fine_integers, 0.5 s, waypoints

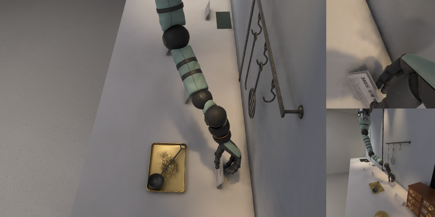R 463 255 55, 49 -29 -83, -12 91 -39, 23, tips 15 28 124, 22 65 125, 5 65 125, -12 65 122, -32 66 109. Base. Camera 1058 140 1142, -62 -10 -78, -8 99 -6
46260,25513,5525,-3012,26050,-4873,2270,1517,2770,12420,2210,6535,12522,500,6546,12521,-1236,6491,12182,-3196,6560,10927,0,0,0

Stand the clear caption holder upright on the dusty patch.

46617,24867,3708,-3020,26032,-4850,302,1624,4475,11980,2098,5602,12298,500,6056,12406,-1262,6479,12185,-3152,6527,10926,50,-3,0
